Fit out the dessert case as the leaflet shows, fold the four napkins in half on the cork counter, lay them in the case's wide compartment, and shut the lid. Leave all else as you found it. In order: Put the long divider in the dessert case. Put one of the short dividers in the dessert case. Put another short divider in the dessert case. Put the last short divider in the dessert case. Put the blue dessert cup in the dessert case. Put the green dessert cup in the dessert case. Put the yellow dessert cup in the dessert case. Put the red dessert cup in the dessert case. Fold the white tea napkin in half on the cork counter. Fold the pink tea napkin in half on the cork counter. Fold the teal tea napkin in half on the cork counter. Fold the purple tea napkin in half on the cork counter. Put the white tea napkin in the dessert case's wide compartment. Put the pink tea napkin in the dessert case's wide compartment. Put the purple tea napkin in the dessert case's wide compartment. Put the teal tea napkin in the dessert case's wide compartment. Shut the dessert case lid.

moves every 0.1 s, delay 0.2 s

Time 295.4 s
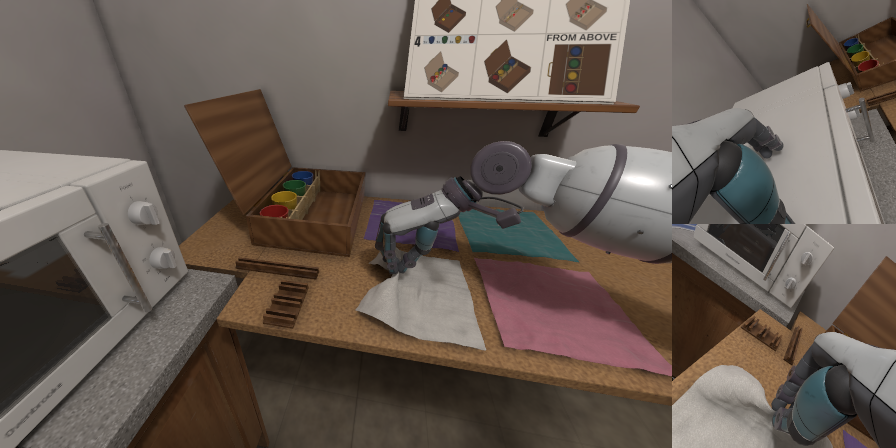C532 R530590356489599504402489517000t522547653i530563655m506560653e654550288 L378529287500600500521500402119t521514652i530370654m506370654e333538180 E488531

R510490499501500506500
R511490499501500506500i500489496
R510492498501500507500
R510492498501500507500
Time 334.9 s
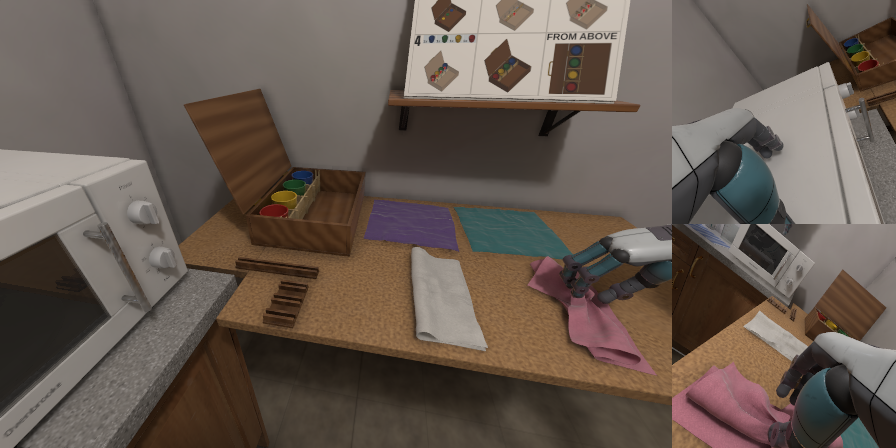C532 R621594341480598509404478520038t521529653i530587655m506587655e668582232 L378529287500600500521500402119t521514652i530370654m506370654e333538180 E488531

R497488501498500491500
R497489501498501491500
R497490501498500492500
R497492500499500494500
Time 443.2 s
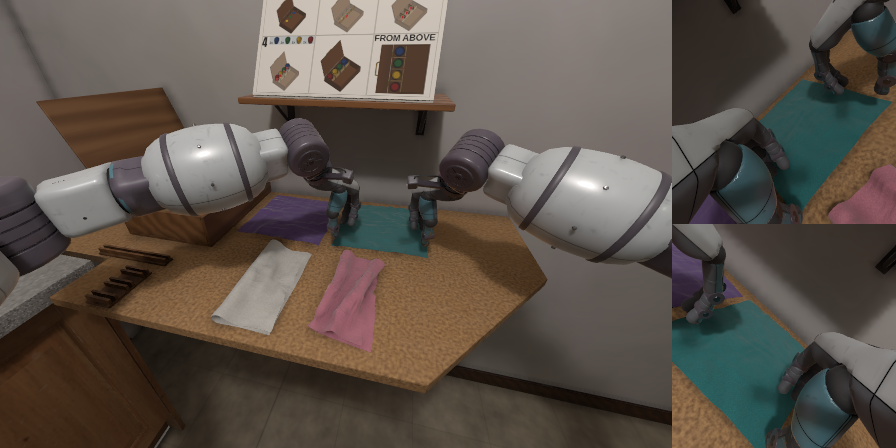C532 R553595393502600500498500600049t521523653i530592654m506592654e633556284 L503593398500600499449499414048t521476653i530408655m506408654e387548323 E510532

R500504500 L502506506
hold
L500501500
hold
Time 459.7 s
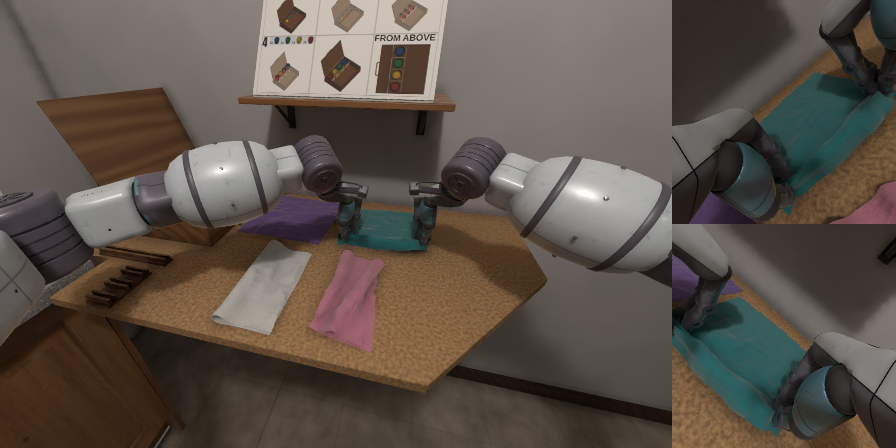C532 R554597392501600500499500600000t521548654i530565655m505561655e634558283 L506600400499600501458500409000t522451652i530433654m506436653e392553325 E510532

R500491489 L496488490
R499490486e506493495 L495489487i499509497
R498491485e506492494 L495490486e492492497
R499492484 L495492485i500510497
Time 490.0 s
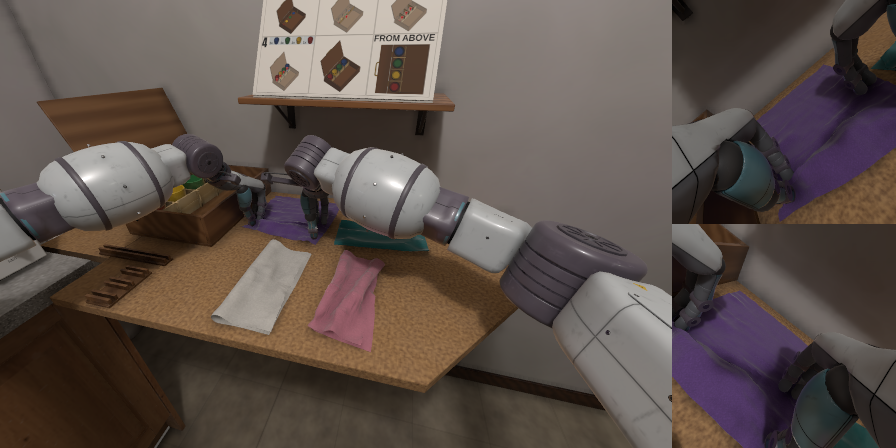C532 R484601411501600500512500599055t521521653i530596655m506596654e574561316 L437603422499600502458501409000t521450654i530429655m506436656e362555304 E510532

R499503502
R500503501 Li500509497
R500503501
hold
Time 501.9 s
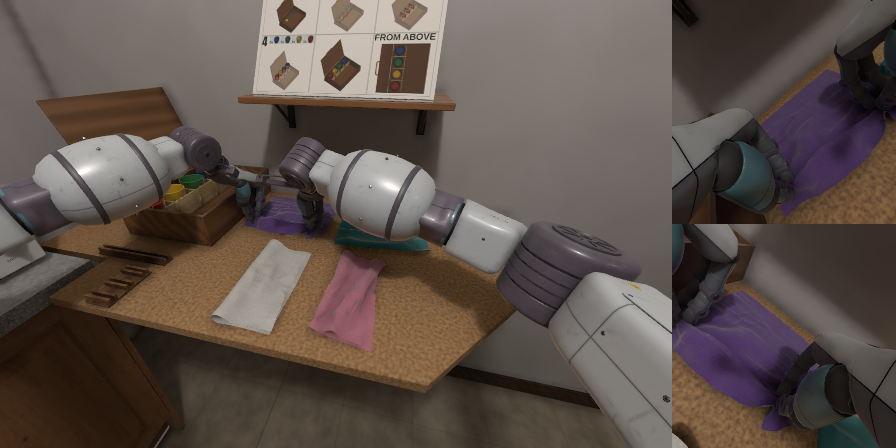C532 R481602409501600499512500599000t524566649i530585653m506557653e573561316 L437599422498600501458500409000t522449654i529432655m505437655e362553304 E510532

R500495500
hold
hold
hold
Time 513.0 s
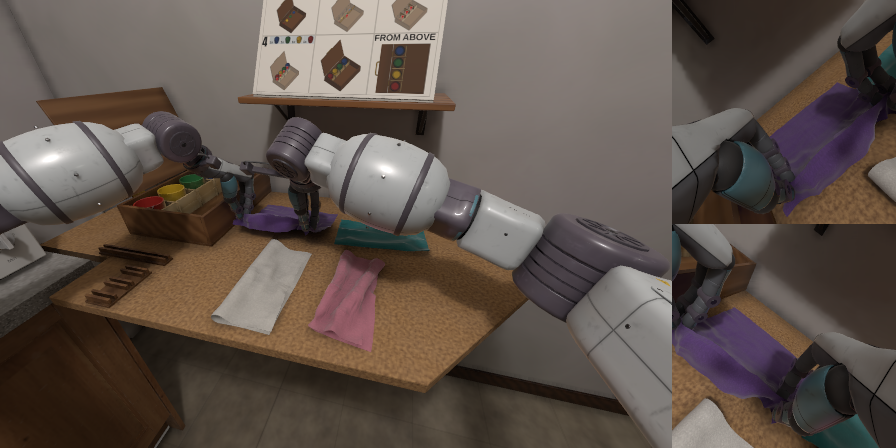C532 R479590395500600500512500599000t524554653i530574653m505562655e577558316 L434589409500600500458500409000t522449654i529432655m505437655e354550296 E510532

R498498491 L498499492
R499499496 L499499496
hold
L500500500
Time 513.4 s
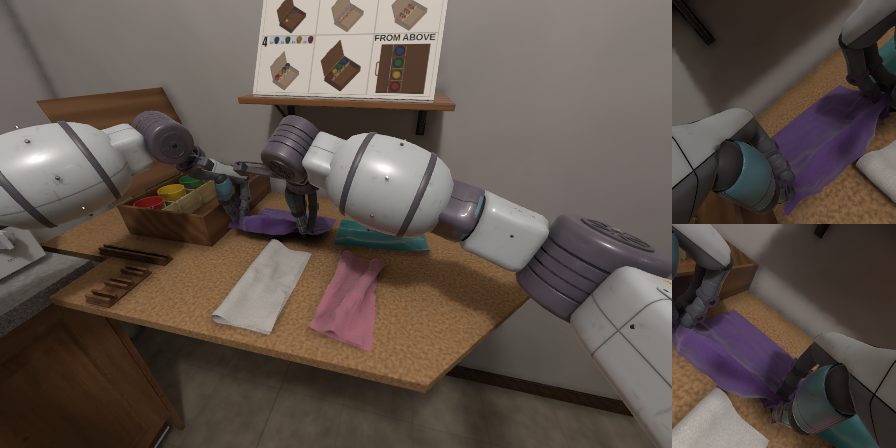C532 R478589390500600500512500599000t524554653i530574653m505562655e579558315 L433588404500600500458500409000t522449654i529432655m505437655e351550292 E510532

hold
hold
R501500502 L501500503
R502500505 L502500506
R503500509 L503499511500501500500
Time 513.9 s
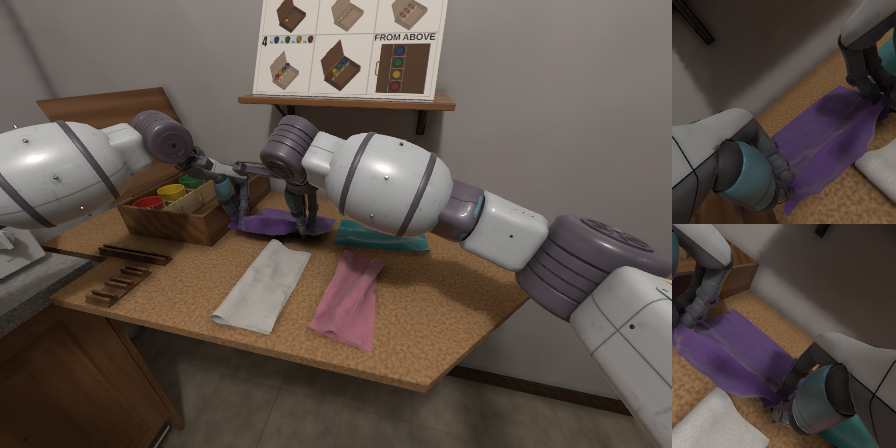C532 R478589389500600499512501599000t524554653i530574653m505562655e578558315 L433588403500600500458500409000t522449654i529432655m505437655e351550292 E510532

R504500512 L504498514
R504501513501501500500 L504498516500501500500
R504501514 L505498517501501500500
R504501514 L504498517501501500500
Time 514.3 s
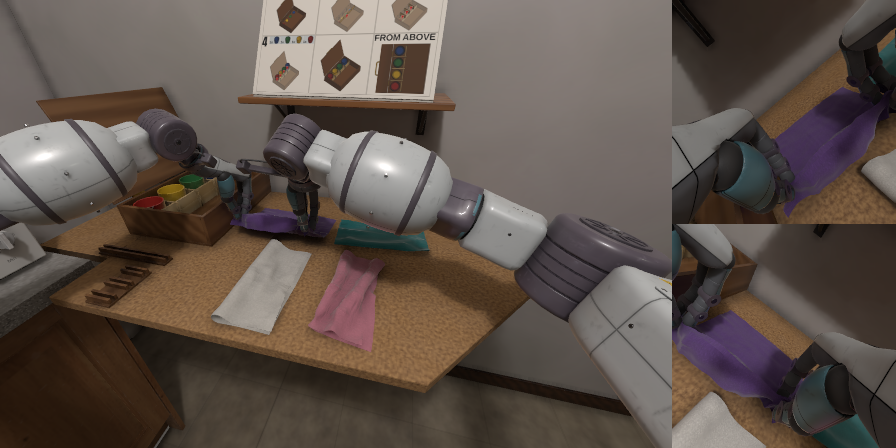C532 R479589393500600499512501599000t524554653i530574653m505562655e578557315 L434588407500600500458500409000t522449654i529432655m505437655e353550295 E510532

R505500514500501500500e499496501 L505499517e512497512
R505501513e500496500 L505500516
R505502513 L505502515500501500500
R504505512 L504505514
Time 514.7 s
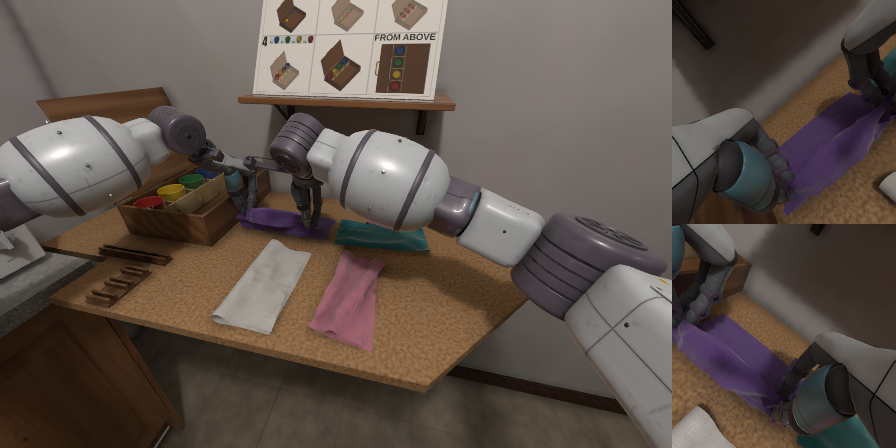C532 R481589398500600500513500599000t524554653i530574653m505562655e577557316 L436587414500600500456500410000t522449654i529433655m505437655e358550300 E510532

R504506512 L504506515
R504506512 L505507514
R505505512 L505507514
R504505511 L504507513
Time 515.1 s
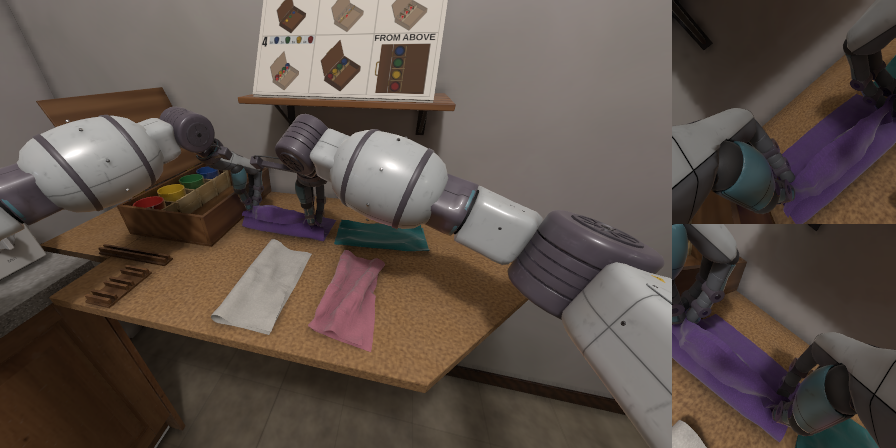C532 R483591403500600500514500599000t524554653i530574653m505562655e576557316 L438589420500600500456500410000t522449654i529433655m505437655e362551304 E510532

R504506511 L504507512
R503507509 L503508511
R502508508 L503509510
R502508507 L502510509
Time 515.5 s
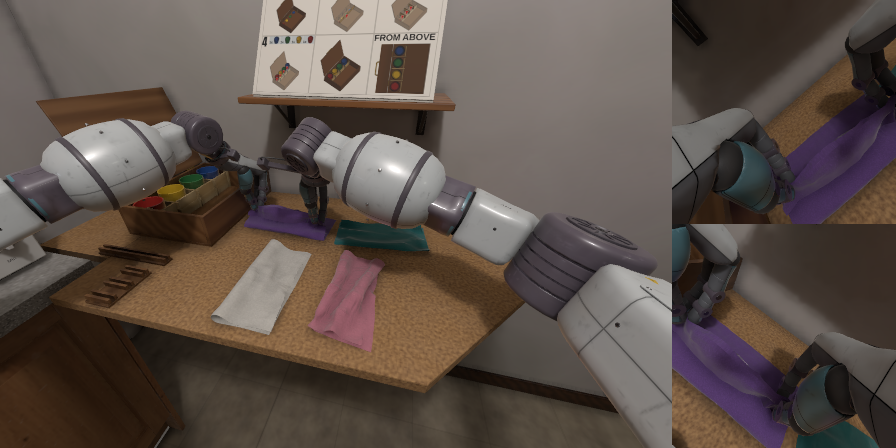C532 R484593408500600500514500599000t524554653i530574653m505562655e575558316 L439592426500600500456500410000t522449654i529433655m505437655e366552308 E510532

R502508507 L502510508
R503508507 L503509507
R502508506 L503509507
R502506505 L502507506
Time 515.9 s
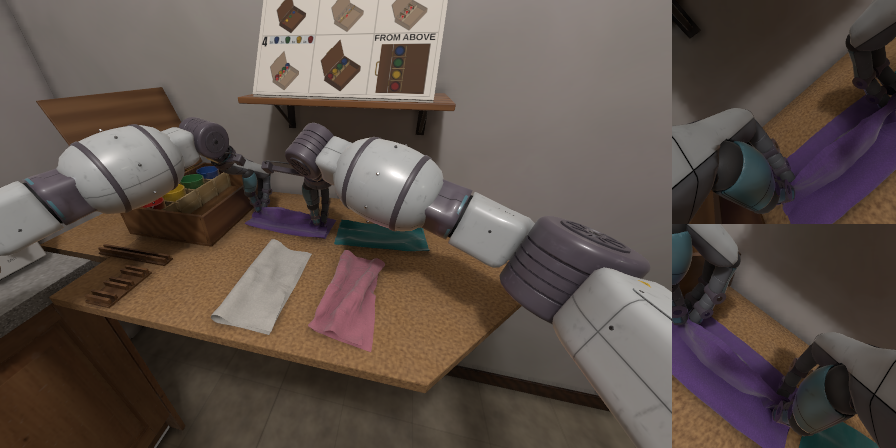C532 R485595411500600500514500599000t524554653i530574653m505562655e574559316 L440595429500600500456500410000t522449654i529433655m505437655e369554310 E510532

R501504503e502499499 L501505504
L500502502
R501500500 L500501500
hold
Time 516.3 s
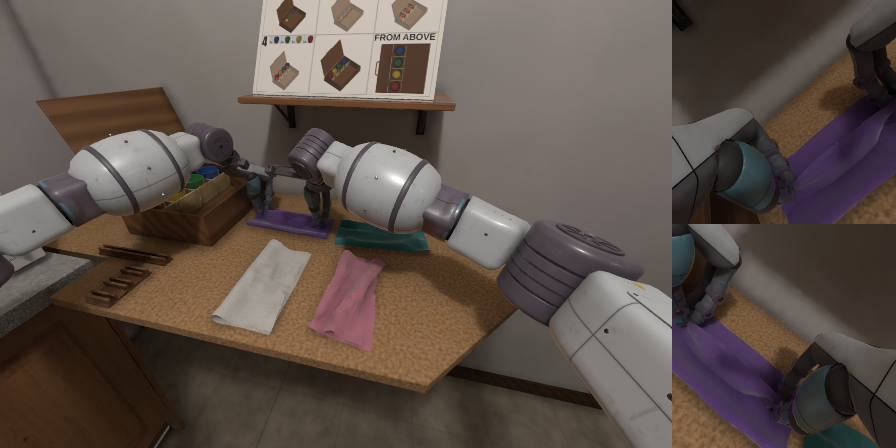C532 R486599413500600500514500599000t524554653i530574653m505562655e573560316 L441598432500600500456500410000t522449654i529433655m505437655e371555312 E510532

hold
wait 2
Rt499505497i499499499m501500498 Lt501492497i500504498m501500498
Rt498491500i500503501m500511500 Lt500506499i500494499m500490499
Rt498482501i500506501m501513500 Lt500515500i500487500m500484500
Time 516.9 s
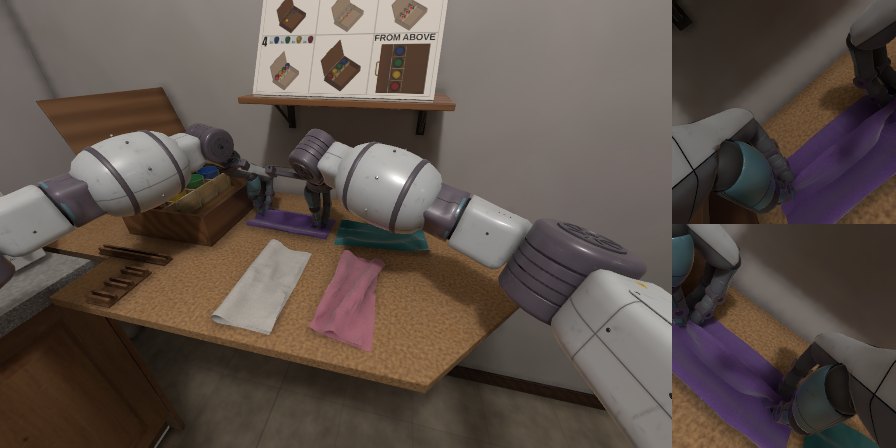C532 R486599414500600500514500599000t524554653i530574653m505562655e573560316 L442599432500600500456500410000t522449654i529433655m505437655e371555312 E510532

Rt497479502i500506502m500515500 Lt500517500i500487500m500485500
Rt499487501i500504501m500511500 Lm500490501
Lt500505500i500497500m500496500
hold
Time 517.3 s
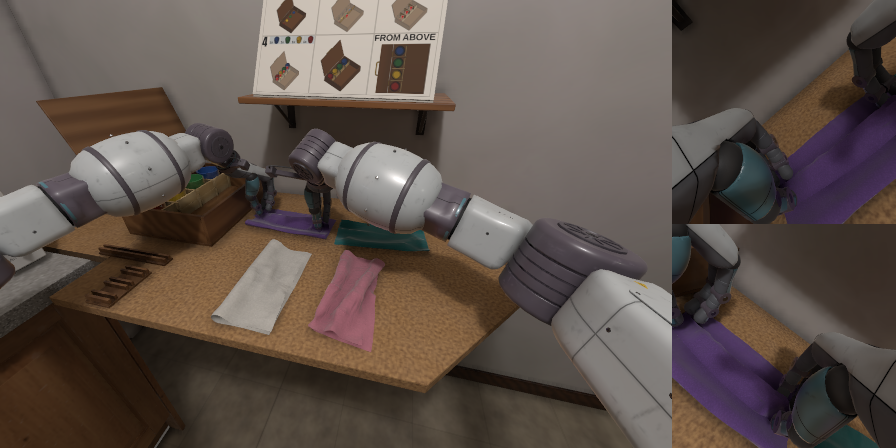C532 R486599414500600500514500599017t522540653i530580654m506575654e573560316 L441599432500600500456500410018t522461653i529422654m506423654e371555312 E510532

hold
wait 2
R499500499 L500500499
hold
L499500499
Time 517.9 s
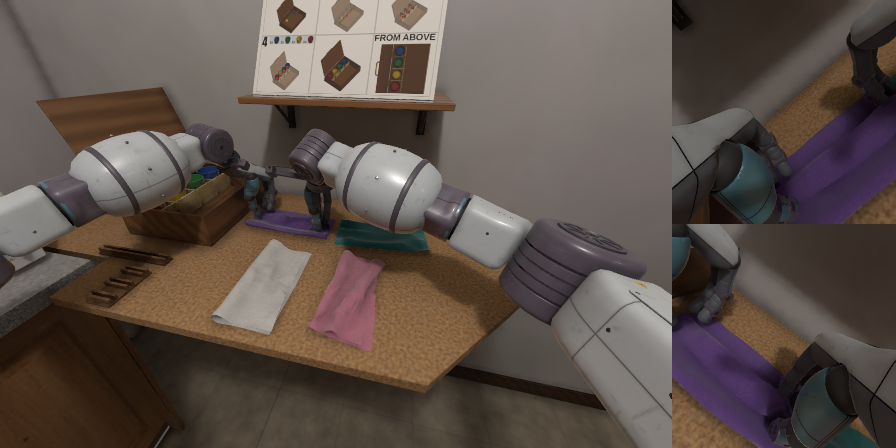C532 R486599414500600500514500599026t521535654i530581655m506581654e573560316 L441599432500600500456500410027t522466653i529419654m506419654e371555312 E510532

R500500499 L499500499
hold
R500500499t500503500i500497500m500498500 L500500499t500497500m500502500
R500498499t500504499i500497499m500499500 L499498498t500499500m501500500
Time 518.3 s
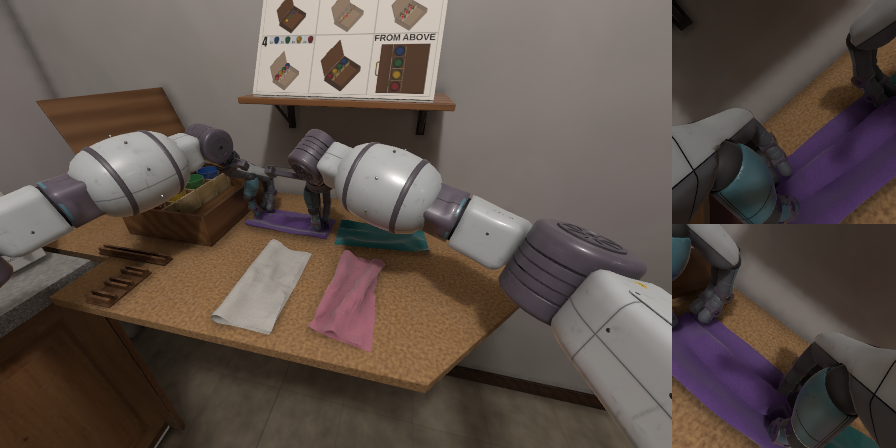C532 R486599413500600500514500599026t521535654i530581655m506581654e573560316 L441599431500600500456500410027t522466653i529419654m506419654e371555311 E510532

R500496498500501500500t500508499i500495499m500498500 L498496497t500495499i500502500m500501500
R500492497501502500500t500501500i500499500m500498500 L497493496501499500500t500499500i500500501m500501500
R500490497t500502500i500498500m500499500 L497490494t500499500i500503500m500502500e492493494
R500489497501502500500t500497500i500501500m500499500 L497489494501499500500t500497499
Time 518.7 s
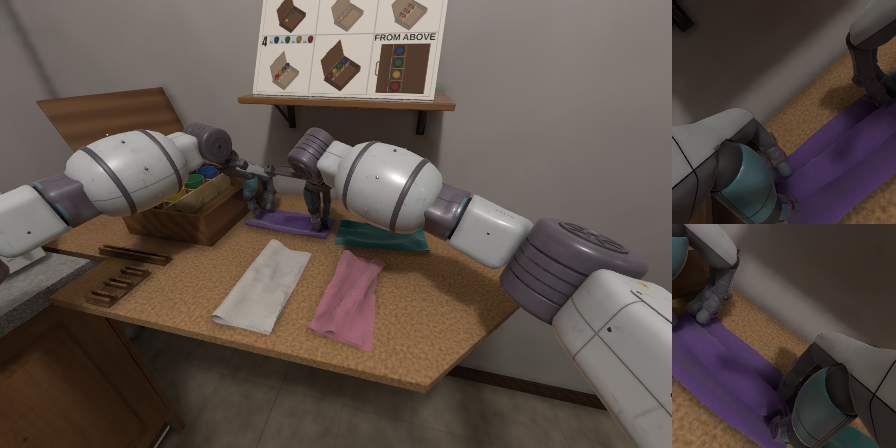C532 R486598413500600500515500599018t522540653i530577654m506580654e574560316 L441598431500600500456500410023t522463653i529419654m506420654e370555311 E510532

R500488497501502500500t500498500i500501500 L498488494501498499500t500500501
R500488497502502500500 L497488494501498499500t500498500i500502500
R501488497501502500500 L497488494501499499500t500494499i500504499m500502499
R500490497501502500500 L497490495501499500500t500501500i501500500m500501500
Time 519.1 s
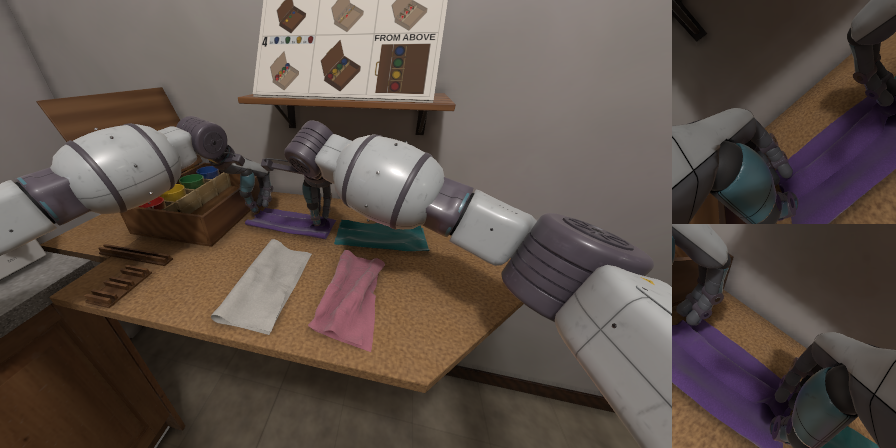C532 R486593411500600502517498598020t521538653i530578654m506578654e574558316 L440593428501600502458502409020t522462653i529422654m506421654e367553309 E510532

R499492498 L499492496t500502500i500499500
R500496499 Li500498501
hold
L500501500500500500500
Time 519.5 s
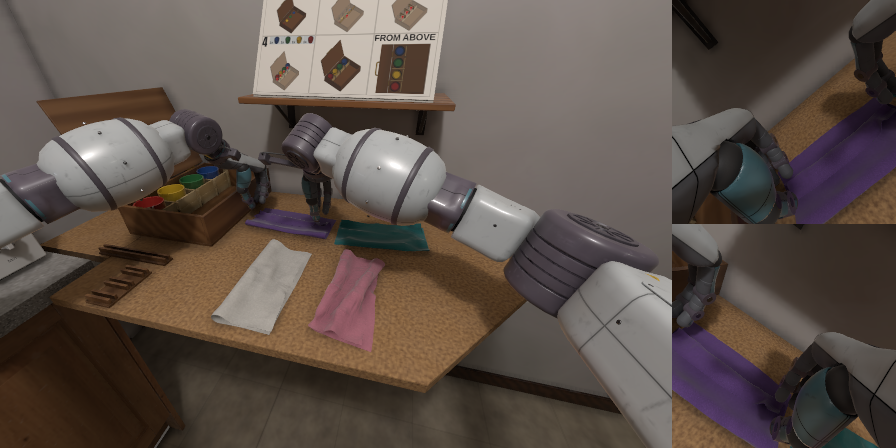C532 R486589411500600504519496598020t521538653i530578654m506578654e575557316 L439589426501600503459503409019t522461653i530423654m506422654e365552307 E510532

hold
Rt500498500i500502500m500502500 Lt500499500i500502500m500502500
R499501500502500499500t500495500i500505500m500505500 L500502499t500500501i500501500m499500500
R499503501504501499500 L500504499t500496499i500504499m500501499
R499504502505501499500 L500507498t500499500i500502500m500501500
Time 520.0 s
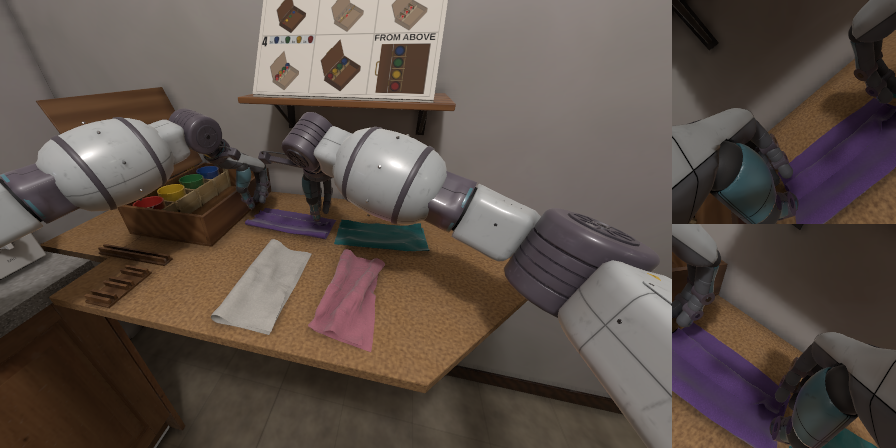C532 R486589410500600503519497598020t521538653i530578654m506578654e575556316 L439589426501600503459503409020t522462653i530422655m506422654e365552307 E510532

R499505503506501499500e502499500 L500507498i500501500m501500500
R498505503507501498500e503500499 L501508498500500501500t500496499i500503499m500501500
R498505503507501498500 L501507498t500500501i500501500m500501500
R499506503507502498500 L501508497t500499500i500501500m499500500
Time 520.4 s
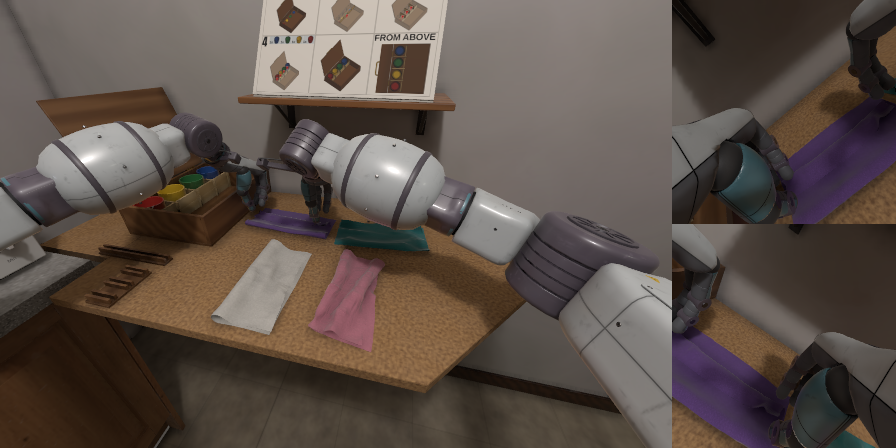C532 R486590411501600509520491598029t521533653i530583654m506583654e575557316 L439591426501600503459503409015t522460653i530425655m506424654e364552306 E510532

R499506502507501498500 L500508498t500496499i500503499m500502499
R498507501506501499500 L500509498t500499500i501500500m500500501
R499507502504501499500 L500509499t500501500i500498500m500501500
R500509502 L500508499500500501500i500497501
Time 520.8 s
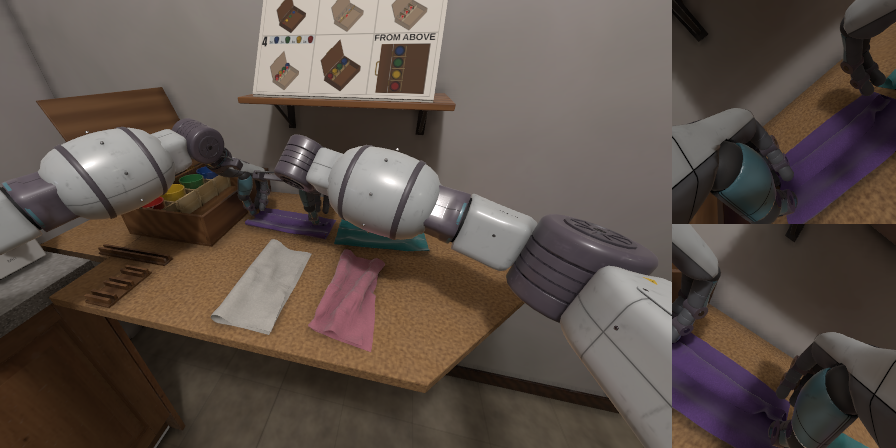C532 R485593413505598520522480595030t521533653i530583655m506583654e576558316 L439595425500600503459503409012t522458653i530427654m506424654e364554306 E510532

R500510501 L500508500
R500511500 L501508500
R500510500 L501508500
R500507500 L500507500
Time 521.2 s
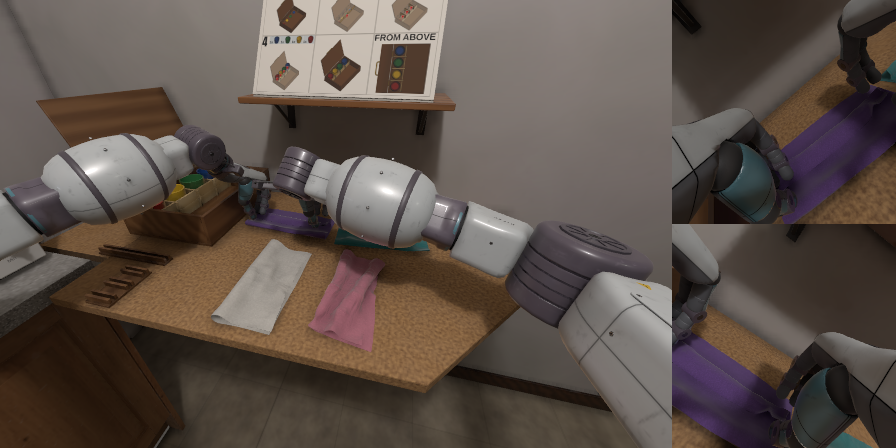C532 R485596414506597523522476594030t521533653i530583655m506583654e575561316 L439598424499600503459503409013t522459653i530425655m506425654e364555305 E510532

R501505500 L500505500
R501503500 L500503500
hold
hold
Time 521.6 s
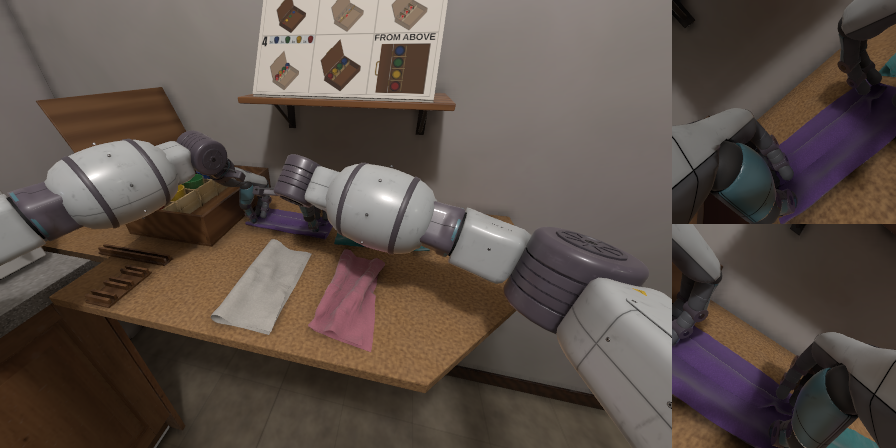C532 R485599414506597523522476594030t521533653i530583655m506583654e575562315 L439601424499600503459503409014t522459653i530425655m506425654e364556305 E510532

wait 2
L500501500
L500502500
L500503500
L500503500
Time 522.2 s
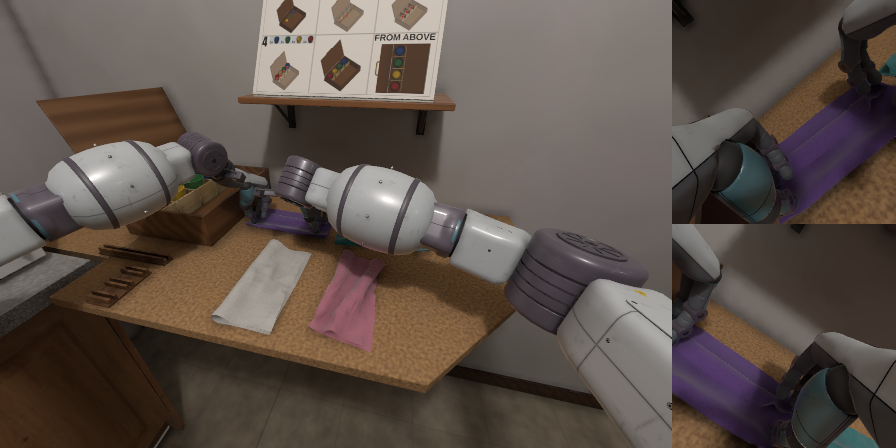C532 R485600414506597523522476594030t521533653i530583655m506583654e575563315 L439601424499600503459503409014t522459653i530425655m506425654e364556305 E510532

L500503500
hold
L500502500
hold
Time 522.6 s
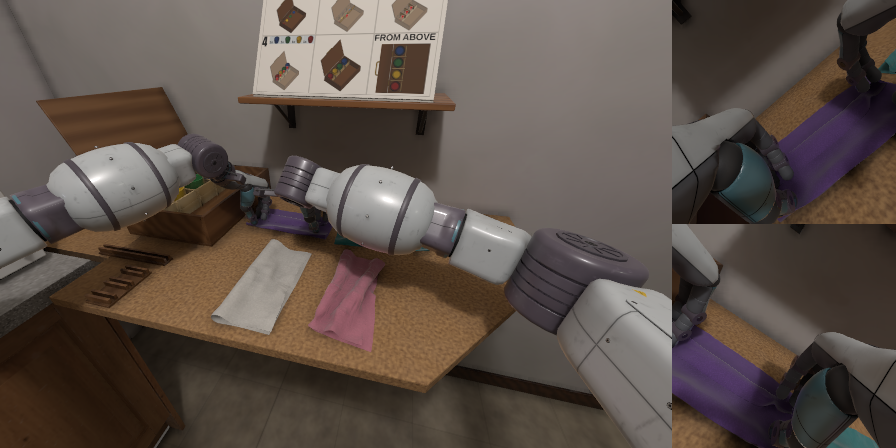C532 R485600414506597523522476594030t521533653i530583655m506583654e575563315 L439603424499600503459503409013t521459653i530425655m506425654e364557305 E510532

Li500501500
Lt500497499i500503499
Lt500494499i500505499m500502500
hold
Lt500495499i500503499
Lt500498500
Lt500501500
Lt500502501i500499501
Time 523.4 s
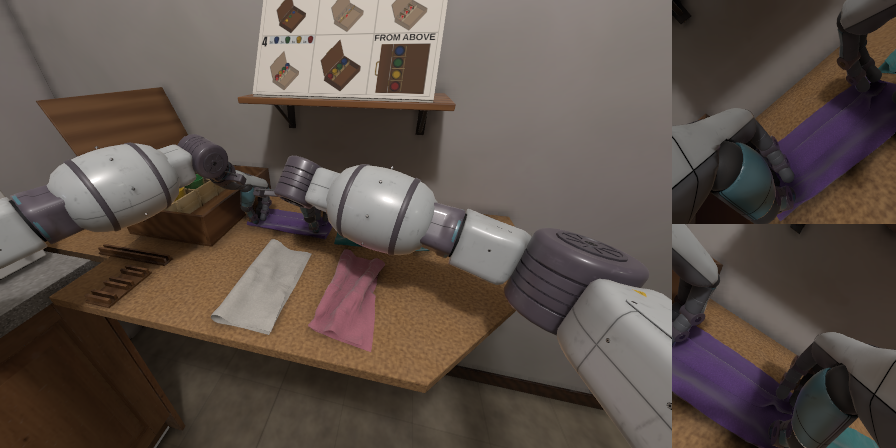C532 R485600414506597523522476594030t521533653i530583655m506583654e575563315 L439603424499600503459503409004t522453652i530430653m506427654e364557305 E510532

R500501502 L500502501t500503501i500498501m500499500
R501501505501500500500e501497500 L500502502t500504501i500496501m500498500
R502501507 L501502503t500509501i500492501m500494501
R503501508 L501502504t500505501i500495501m500498501
R503501508 L501503504t500508501i500493501m500496501
R504501509 L501503503
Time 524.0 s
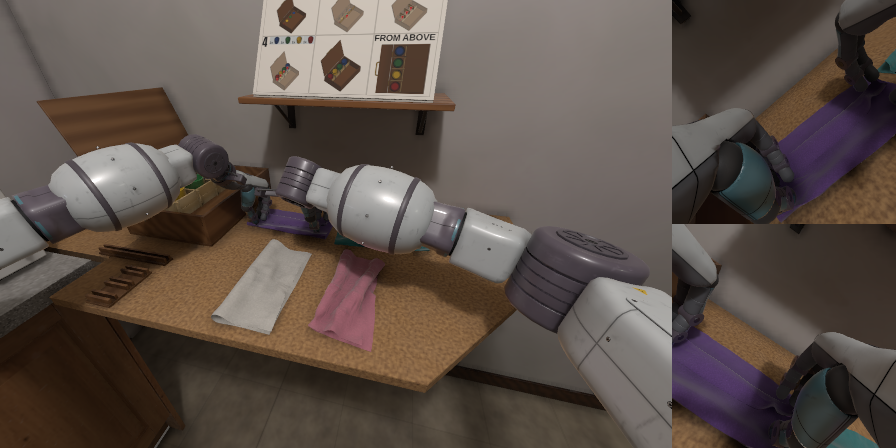C532 R485600415506597524522475594030t521533653i530583655m506583654e575562316 L439603425499600503459503409008t522455652i530428654m506426654e364557306 E510532

R504500510 L501503503499500500500t500509500i500492500m500493500
R503501510 L501503503t500506501i500495500m500497500
R503500511 L501503503t500509501i500493500m500494500
R504500511 L501503503t500508501i500494500m500495500
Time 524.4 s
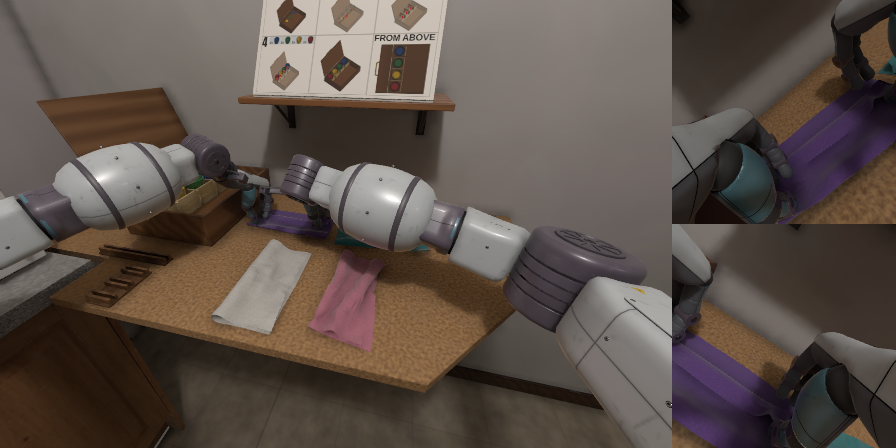C532 R487600419506597524522475594030t521533653i530583655m506583654e575562316 L440603426499600503459502409021t521462653i530421654m506421654e365557307 E510532

R504500511 L501503503t500511500i500491500m501491500
R504501511 L501503503t500509500i500495500m501494500
R503500511 Lt500511500i500493500m500494500
R504500511e498495501 L500503502t500511500i500494500
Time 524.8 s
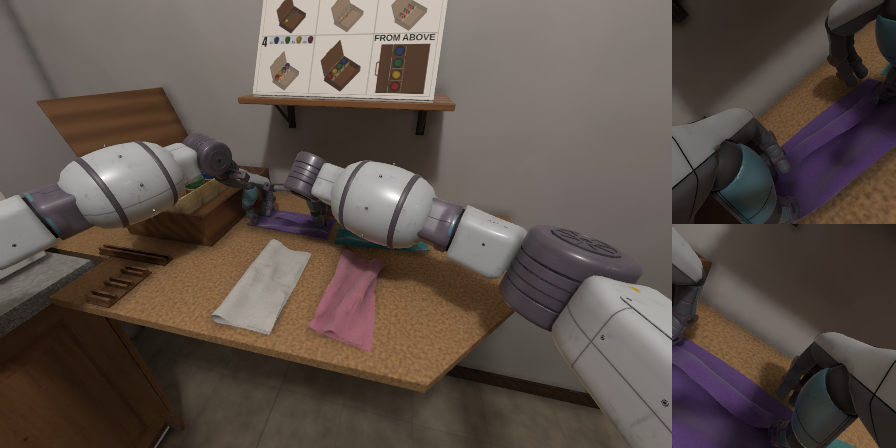C532 R489600423506597524522475594030t521533653i530583655m506583654e573562316 L441603427499600502459502409034t521468653i530413654m506414654e367557308 E510532

R504500511 L501503503t500514500i500491500m500493500
R505500511 L501502503m500494500
R504501510 L501502503t500513500i500493500m500492500
R504501510 Lt501511500i500494500m500493500
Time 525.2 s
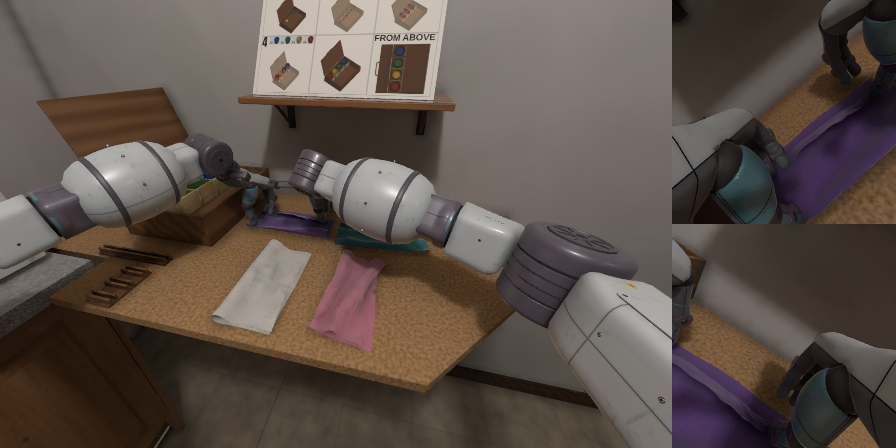C532 R490600428506597524522475594030t521533653i530583655m506583654e572561316 L441603428499600502459502409050t521477652i530405654m506408654e368557309 E510532

R503501509 L500502503499500500500t501510500i500493500m500494500
R503500509 L500502503t501510500i500493500m500498500
R503500509 L501502503i500495500
R503500508 L502502502t500502500i500496500m500499500
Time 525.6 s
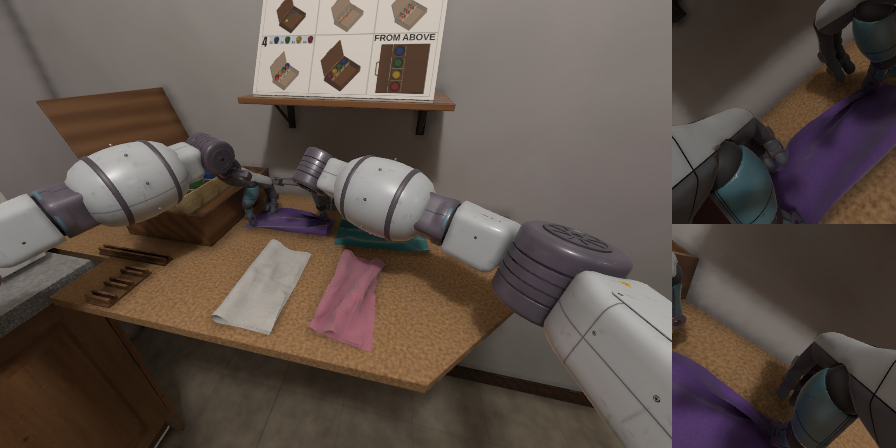C532 R492600431506597524522475594030t521533653i530583655m506583654e571560317 L441603429499600502459501409067t522486652i530398654m506399654e369557309 E510532

R502501507 L502502503t499496501i500501501
R502501507 Lm500500501
L501502502t500490500i500505500m500502500
Lt500486500i500507500m500505500
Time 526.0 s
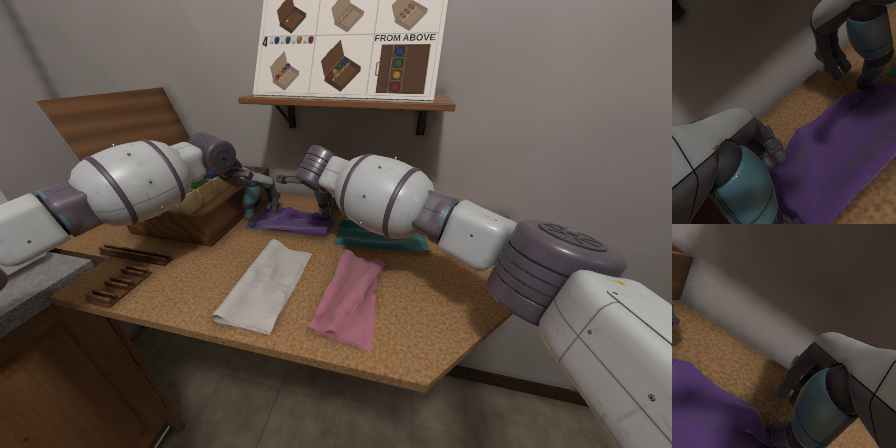C532 R493600435506597524522475594030t521533653i530583655m506583654e569560317 L442603430499600502459501409075t522493653i530396654m506398654e370557310 E510532

Lt501484499i500509499m500505499
L500502501t501489500m500505500
Li500505500m500505500
Lt500497500
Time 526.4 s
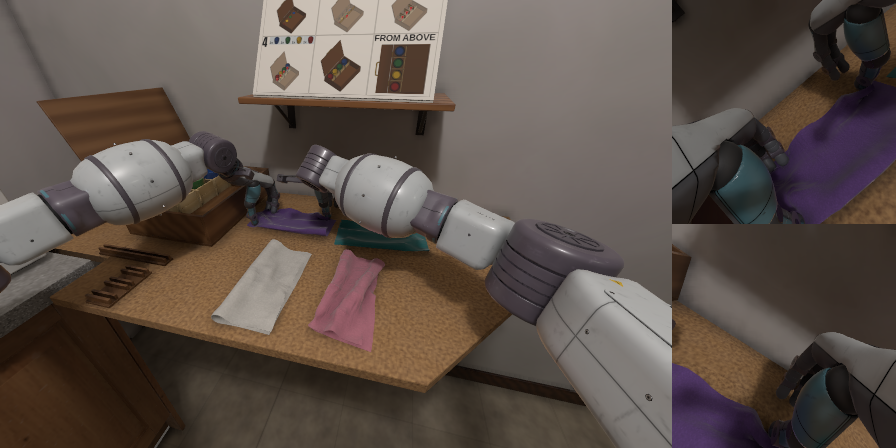C532 R493600436506597524522475594030t521533653i530583655m506583654e569560317 L442603431499600502459501409060t521482653i529402655m506402654e370557311 E510532

Lt500498500m500503500
R501500501 Li500502500m500502500
Lm500502500
R501500501 Lt500499500
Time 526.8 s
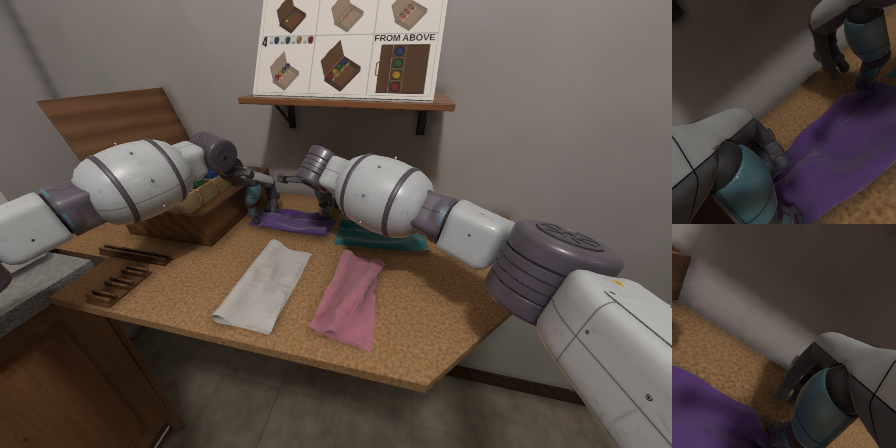C532 R493600436506597524522475594030t521533653i530583655m506583654e569560317 L442603431499600501459501409052t522479653i529406654m506407654e370557311 E510532

hold
Lm500501500
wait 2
R500499502 L500501502
R501498503 L500500503t500501500i500498500m500497500
R501495504 L501497504t500503500i500495500m500493500
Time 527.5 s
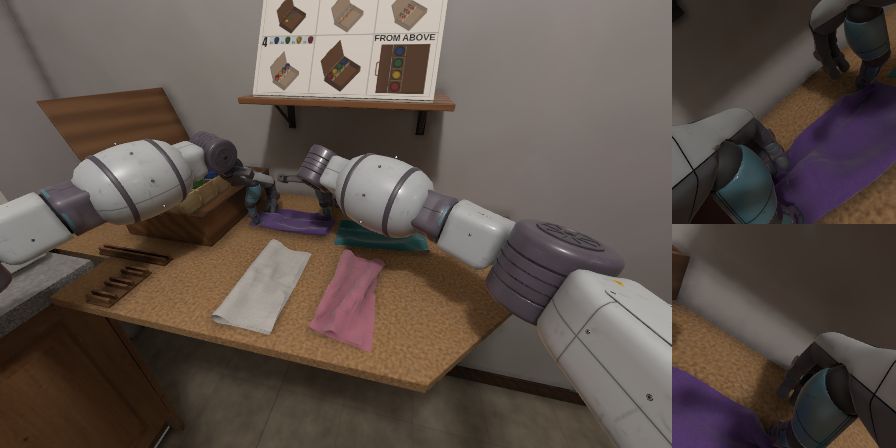C532 R493600436506597524522475594030t521533653i530583655m506583654e569560317 L442603431499600501459501409050t522479653i529408654m506410654e370557311 E510532

R501493503 L501493505i500494500m500493500
R501489503 L502489505t500503500
R501488502e500491501 L502488505t500497500i500502500m500502500
R500487499e503490500 L502488503t500495500i500502500m500501500
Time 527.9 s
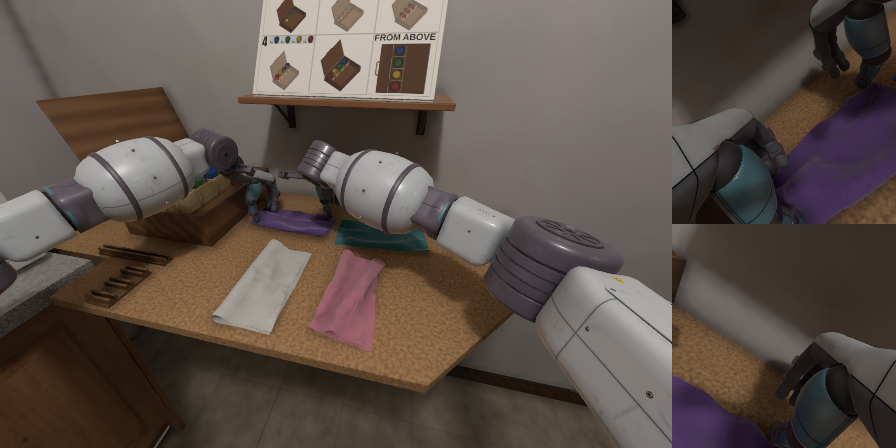C532 R494598437506597524522475594030t521533653i530583655m506583654e568559317 L443602432499600501459501409057t521481653i529404654m506404654e371557311 E510532

R500487495 L501488500t500490499i500505500m500502500
R499489488 L499488494501500499500t500498500i500502500m500501500
R498491483 L498489488502500499500t500499500
R498492480 L496491485502499498500t500495500i500504500m500503500
